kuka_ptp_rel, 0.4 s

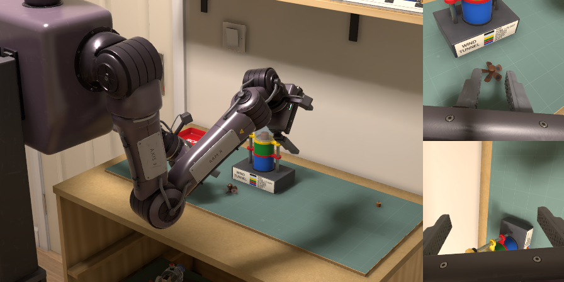R joints 6 2 12 119 -27 -80 -84, 569 -279 247, 70 -7 -71, -71 -20 -68, 110. L joints 63 29 -114 100 12 -44 -99, 502 -52 84, 69 -44 -57, -53 -85 0, 30. Torso joints 866. Base. Camera -756 -1175 910, 68 61 -40, 67 -74 0

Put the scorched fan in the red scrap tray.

R: PTP_REL {A1 -1.27, A2 0.56, A3 0.06, A4 1.16, A5 -0.03, A6 1.11, A7 0.26}
R: GRIP(110.0)
L: PTP_REL {A1 0.02, A2 0.03, A3 -0.07, A4 0.20, A5 0.16, A6 -0.17, A7 -0.13}
